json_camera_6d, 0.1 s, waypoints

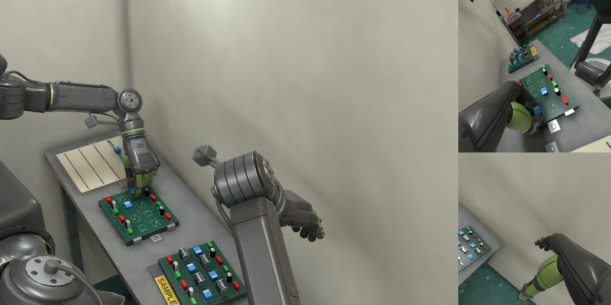R 75 148 873, -6 80 59, 73 -37 57, 96, tips 15 -12 123, 21 106 124, 4 106 125, -13 107 122, -28 104 102. L -243 95 1380, -17 84 52, -58 -51 63, 5, tips 16 -33 123, 17 -61 125, 7 -45 62, -10 -43 56, -22 -41 51. Base. Camera 940, 6 -80 -59
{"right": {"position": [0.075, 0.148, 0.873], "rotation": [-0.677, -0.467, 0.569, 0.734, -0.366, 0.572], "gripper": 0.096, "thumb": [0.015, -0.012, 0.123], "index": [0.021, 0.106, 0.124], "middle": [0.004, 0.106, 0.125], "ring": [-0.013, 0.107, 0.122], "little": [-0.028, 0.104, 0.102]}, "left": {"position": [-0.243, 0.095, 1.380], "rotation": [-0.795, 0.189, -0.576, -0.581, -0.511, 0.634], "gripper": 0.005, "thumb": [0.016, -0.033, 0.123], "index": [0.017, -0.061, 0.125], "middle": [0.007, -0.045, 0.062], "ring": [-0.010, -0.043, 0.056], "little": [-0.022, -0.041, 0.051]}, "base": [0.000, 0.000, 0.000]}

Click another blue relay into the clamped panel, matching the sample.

{"right": {"position": [0.075, 0.148, 0.873], "rotation": [-0.677, -0.467, 0.569, 0.734, -0.366, 0.572], "gripper": 0.096, "thumb": [0.015, -0.012, 0.123], "index": [0.021, 0.106, 0.124], "middle": [0.004, 0.106, 0.125], "ring": [-0.013, 0.107, 0.122], "little": [-0.028, 0.104, 0.102]}, "left": {"position": [-0.244, 0.107, 1.389], "rotation": [-0.786, 0.197, -0.586, -0.593, -0.507, 0.625], "gripper": 0.000, "thumb": [0.022, -0.073, 0.102], "index": [0.025, -0.022, 0.102], "middle": [0.007, -0.045, 0.063], "ring": [-0.010, -0.043, 0.057], "little": [-0.021, -0.041, 0.051]}, "base": [0.000, 0.000, -0.001]}
